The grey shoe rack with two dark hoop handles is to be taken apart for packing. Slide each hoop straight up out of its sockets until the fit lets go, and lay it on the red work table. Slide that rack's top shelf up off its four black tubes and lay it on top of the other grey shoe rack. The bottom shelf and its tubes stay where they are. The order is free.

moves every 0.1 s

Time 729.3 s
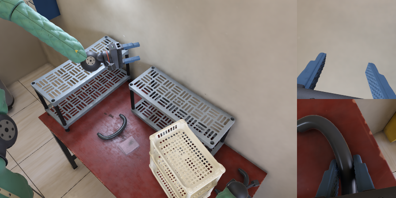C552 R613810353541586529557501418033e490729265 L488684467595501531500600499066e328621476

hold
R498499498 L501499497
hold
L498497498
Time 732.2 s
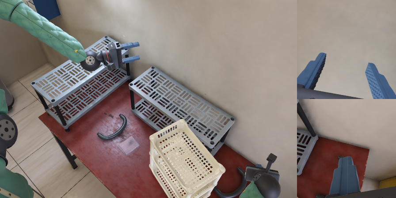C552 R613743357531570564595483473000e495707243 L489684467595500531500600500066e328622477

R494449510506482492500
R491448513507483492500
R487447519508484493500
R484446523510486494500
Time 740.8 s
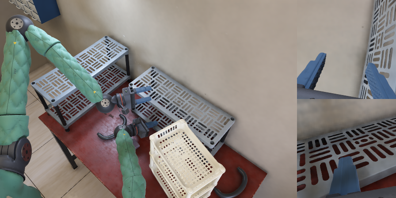C552 R512799446587524544547490412000e482744304 L503727439596500529500600499066e357667483

R504509501502503500500e495527505 L516513466e546527513
R502510499e495518505 L515517470500502500500e545521507
R500511499 L512528478e543518504
R499515499 L509540485e543522504
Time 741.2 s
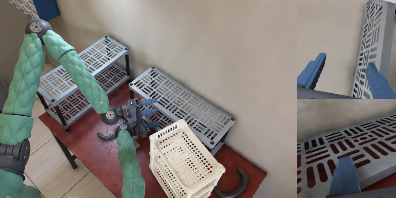C552 R514802447588523542545492411000e481751305 L509733428596500527500600499066e375674486

R499517499 L510546495e539526504
R499517500 L512545502e535524503
L519533507
L525516508
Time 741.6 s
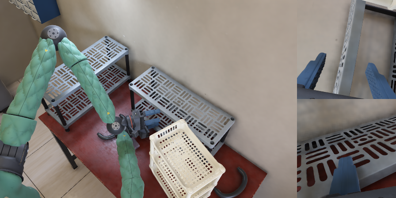C552 R513802447589518542544492411000e481752305 L514752426596500527500600499066e389682487

L529504508
L527499507e518496492
L518498505
L508498502
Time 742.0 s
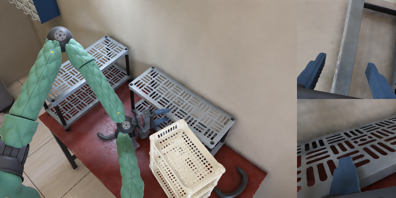C552 R513802447589518542544492411000e481752305 L525754429596500527500600500066e396681484

hold
hold
L499498499
hold
L499498500
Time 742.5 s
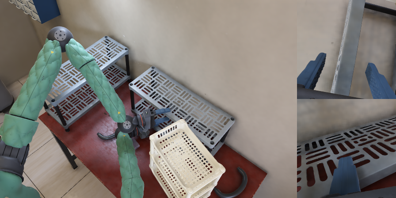C552 R513802447589518542544492411000e480752305 L525754430596500527500600499066e396681484

hold
hold
hold
L500499500501500500460
L500499500501500500460
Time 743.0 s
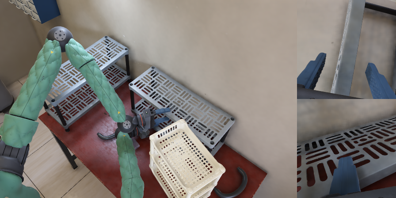C552 R513802447589518542544492411000e480752305 L525754430596500527500600500060e396681484

L499499500500500500460
L499498499500500500461
hold
L500499499500500500500
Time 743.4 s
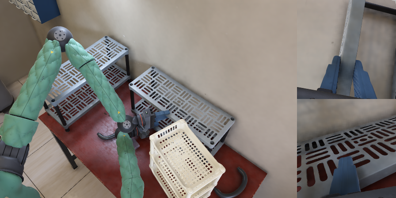C552 R513802447589518542544492411000e481752305 L525754430596500527500600500022e396681484

L500499499501500499500
L500498499502500498500
L500498499504500496500
L499497499505500495500
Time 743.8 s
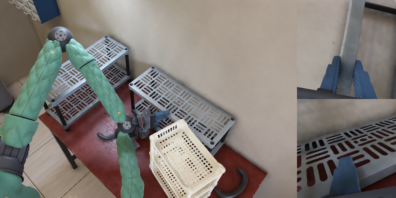C552 R513802447589518542544492411000e481752305 L525754430596499527501600501022e396682484

L499497499504500496500
L499495499503500497500
L499493499
L499490499
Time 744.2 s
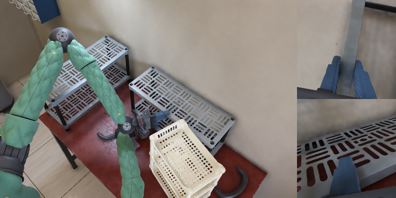C552 R513802447589518542544492411000e481752305 L525753430596494527505600505022e397683484

L500488499
L500486499
L500483499
L499481498
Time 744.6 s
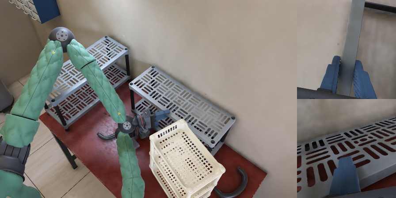C552 R513802447589518542544492411000e481752305 L526752430596493527505600506022e395682484

L499492499
Le504499498
hold
hold
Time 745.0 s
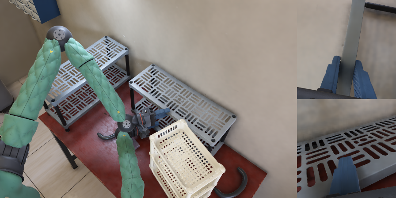C552 R513802447589518542544492411000e481752305 L525748430596493526506600506022e395680484

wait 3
L499499500
hold
L500499500
hold
hold
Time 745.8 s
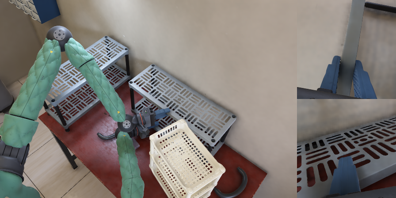C552 R513802447589518542544492411000e481752305 L525749430596493527506600506022e395680484

L499493499
L499487499
L499481499
L499477499
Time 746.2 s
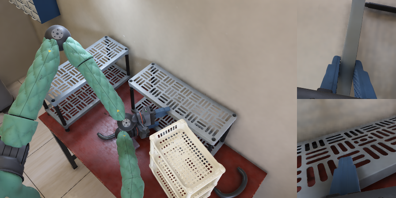C552 R513802447589518542544492411000e481752305 L525745430596493527506600506022e393679484

L499469499e488486497
R499515498 L499462499e486481495
R499506498 L498456498
R497495498 L496453497501499499500
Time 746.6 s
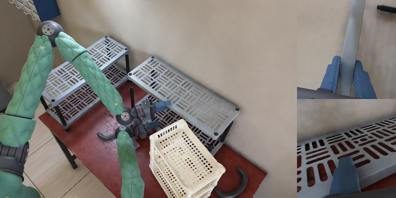C552 R513802447589519542545492411000e481752305 L525731430596493527505600506022e386672482

R490485494 L488452492501497499500e481476492
R480477490 L476454485501496499500e482473488
R465477482 L463459477500493499500
R452481479500500500540 L456465475500491499500
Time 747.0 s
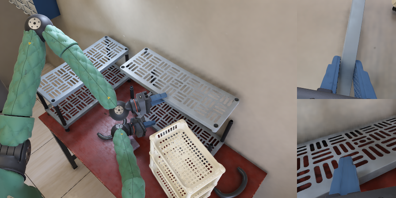C552 R506795444588523542545491411000e483747302 L517714425594494533505600506022e376660477

R446482480500500500540 L453468476500488500500e491470481
R447480485500500500540 L454468480500485500500e493465475
R453480488500500500533 L458467484500482499500e498463470
R459482490 L461468487501480499500e504475478
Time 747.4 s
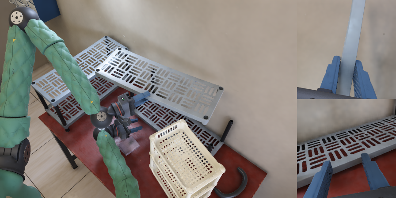C552 R485788437587523543546491411050e484743301 L498701418586495551503600505022e371646467

R476489494 L466469492501480499500e508488488
L469471497500480500500e508488487
L470474503500479499500e505483483
L469477506501479499500
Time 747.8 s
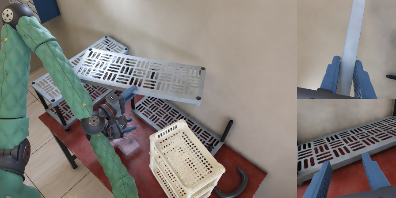C552 R479785436588523542545491411050e483742302 L485689417567495574501600506022e371638460

L465483512501480499500
L463487520501480500500e490492493
L460493530501479500500e484492495
L458498536501479500500e480495497
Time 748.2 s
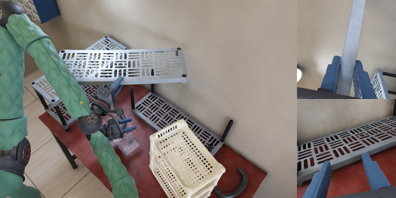C552 R479785436588523542545491411050e483742302 L470684425543495590499600506022e365633455

R499499499 L457503540501480499500e475492494
L457507543501481499500e472488488
L457510545501482500500e473487485
L459513544500483501500e477491488
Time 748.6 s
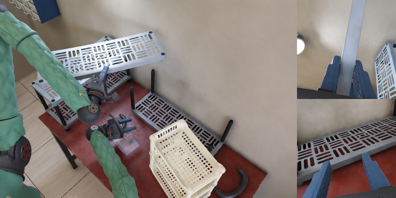C552 R479785436588523542545491411050e483742302 L453687443518494598498600506022e351629451

L461518545500484500500e484493491
L464521544500485500500e494495493
L468526543501485500500e503496497
L471530541501485501500e513499500
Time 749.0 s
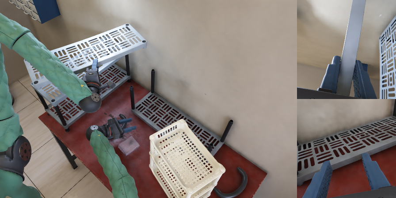C552 R479785436588523542545491411050e483742302 L438696462496495600498600505022e345626447

L476536538501487501500e524502504
L481541535500489501500e533505509
L486544531500490501500e541508514
R499498499 L490545527501492501500e546511516
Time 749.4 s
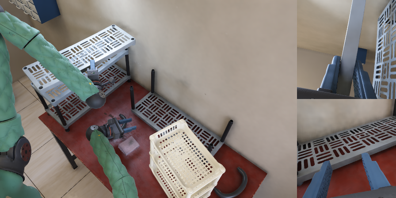C552 R479785436588523542545491411050e483742302 L430712477479495598496600505022e353628449

L493540522501493501500e543514517
L494532517500495501500e535515515
L495523512500496500500e527513513
L496515508501498500500e521511510
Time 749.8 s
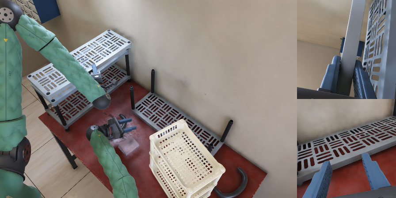C552 R479785436588523542545491411050e483742302 L428727485471495596496600504022e365632453

L497507504e515508507
hold
L499497499500500501500
hold
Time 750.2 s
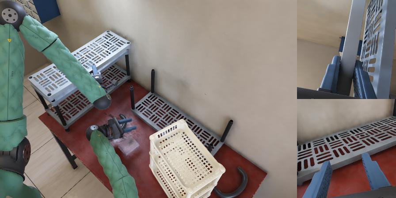C552 R479785436588523542545491411050e483742302 L428729486471495595495600504022e367633454

L500498498501500501500
hold
L499498499
L499498500501499501500
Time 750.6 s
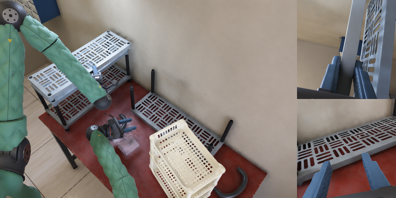C552 R479785436588523542545491411050e483742302 L428729486471494595495600505022e367633454

L499503500502499502500e519504502
L501509501502498502500e530505500
L501512502503498502500e534506500
L501512501502498502500e532506501
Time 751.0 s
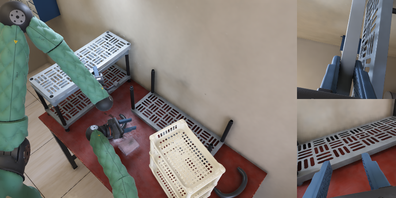C552 R479785436588523542545491411050e483742302 L429733487468491594493600507022e375633454

L499511500e525508503
L498509499e518508505
L498506499499500499500e509509507
L499502498497500497500e500507508
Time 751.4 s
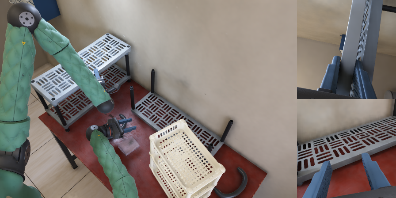C552 R479785436588523542545491411050e483742302 L428737488468491594492599507022e380635454

L500500498494500493500
L500500498493500491500
L500499499493500492500
L500499499495500494500
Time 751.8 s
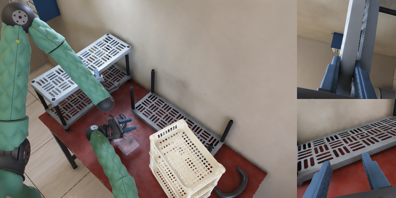C552 R479785436588523542545491411050e483742302 L429738487467500594500600500022e373636457

L500499498496500496500
hold
hold
hold
L499500499498500498536
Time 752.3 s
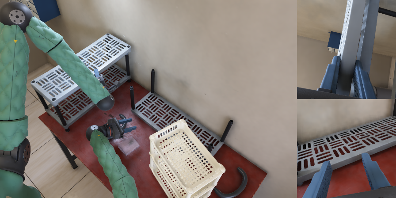C552 R479785436588523542545491411050e483742302 L429738487467504594503600497022e371636457

hold
hold
hold
hold
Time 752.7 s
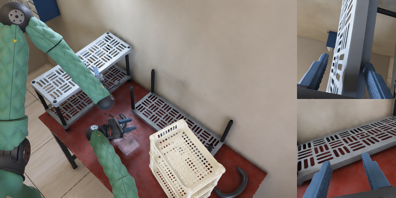C552 R479785436588523542545491411050e483742302 L429738487467505594504600496058e370636458

L498498499
hold
hold
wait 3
L498497498
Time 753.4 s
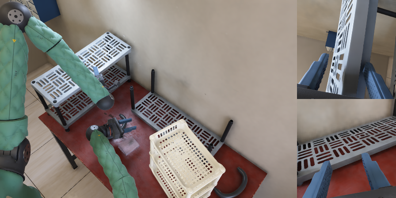C552 R479785436588523542545491411050e483742302 L429738487467506594505600495058e370636458

hold
hold
hold
L502498496
L505498494500500500460
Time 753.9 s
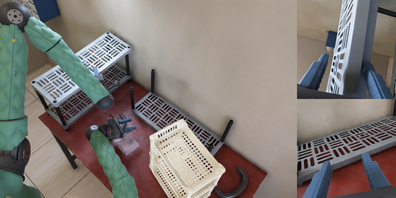C552 R479785436588523542545491411050e483742302 L429738487467506594505600495058e370636458

L504498494500500500460
L501498497500500499460
L499498499500500499460
L499498499500500500478
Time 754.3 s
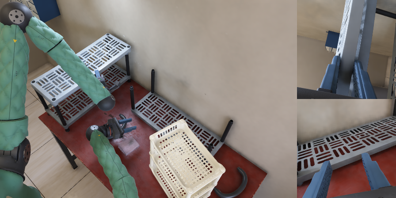C552 R479785436588523542545491411050e483742302 L430738485467506594505600495022e370637458

hold
hold
hold
hold
L497496501
